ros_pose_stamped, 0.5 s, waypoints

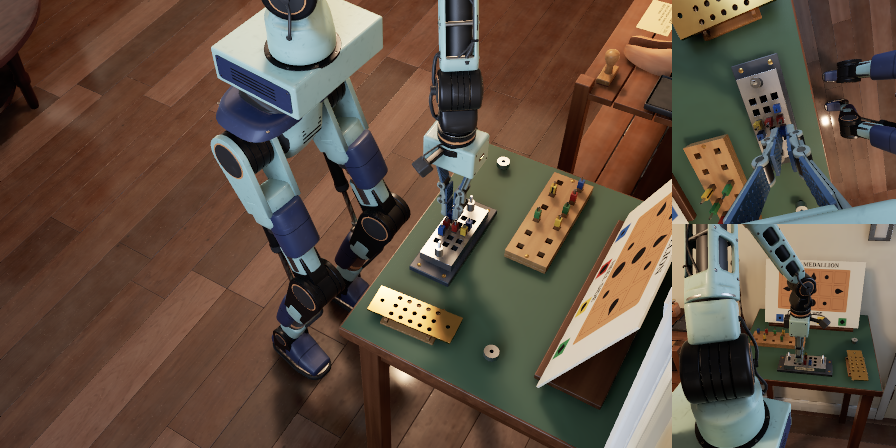R 419 -52 55, 1 1 -100, -99 -11 -1, 9. Base. Camera 919 -888 1163, -45 47 -76, 77 63 -6
pose: {position: {x: 0.4191, y: -0.0524, z: 0.0547}, orientation: {x: -0.744, y: 0.668, z: 0.001, w: 0.006}}
gripper: {position: 0.0088}
base: {forward: 0.0000, left: 0.0000, turn_left: 0.000}

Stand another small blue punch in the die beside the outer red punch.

pose: {position: {x: 0.4191, y: -0.0524, z: 0.0467}, orientation: {x: -0.749, y: 0.662, z: 0.002, w: 0.006}}
gripper: {position: 0.0000}
base: {forward: -0.0001, left: 0.0001, turn_left: 0.000}
